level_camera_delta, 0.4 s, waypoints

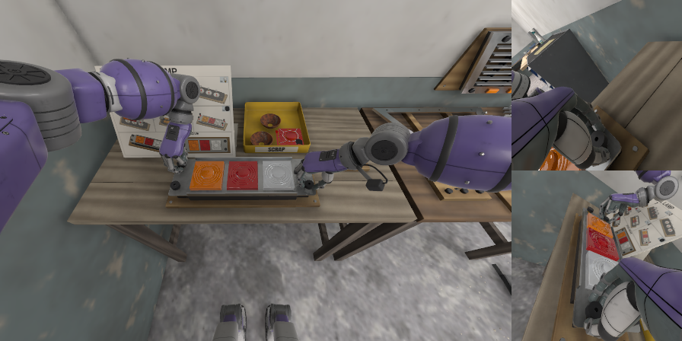R 157 456 279, 0 100 0, -93 0 38, 23, tips 16 27 124, 24 65 125, 6 65 125, -10 43 55. L -238 457 357, 0 100 0, 31 0 95, 23, tips 15 -27 125, 23 -65 125, 5 -65 125, -10 -43 56. Base. Head 0 54. Camera 514, 0 81 58, 100 0 0

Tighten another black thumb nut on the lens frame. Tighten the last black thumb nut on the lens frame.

R501500500500437499506t500498500i500505500m500504500r500500501 L500500500500438500511t500505499i500493500m501495500r500501506 B500500500 E500499
